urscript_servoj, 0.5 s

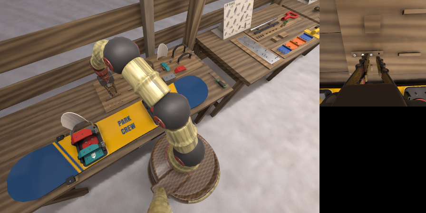R joints -9 31 29 73 0 48 13, 691 106 65, 0 -1 -100, -7 -100 1, 22. Torso joints 222. Base. Camera 33 156 867, 38 -29 -88, -59 -81 1
servoj([-0.1594, 0.5406, 0.5001, 1.2676, -0.0060, 0.8307, 0.2331])
rq_move(213)
set_torso([0.222])
set_base([0.000, 0.000, 0.0000])

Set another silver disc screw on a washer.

servoj([-0.1626, 0.5696, 0.4996, 1.2446, 0.0017, 0.8144, 0.2386])
set_base([0.000, 0.000, 0.0002])
